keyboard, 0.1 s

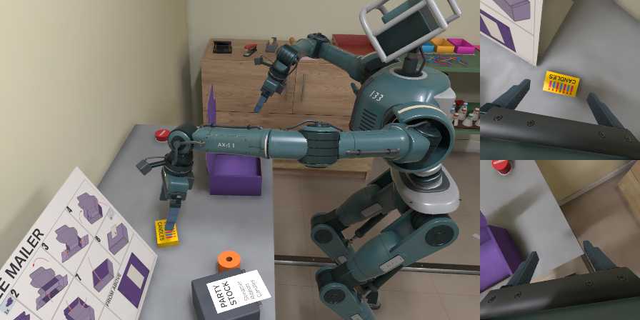R 86 608 1339, -38 91 13, 32 0 95, 86. L -177 650 779, -26 96 -8, -27 0 96, 110. Base. Camera 739, 1 54 84, 100 -1 0

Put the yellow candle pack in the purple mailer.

L> a3 f17 w2
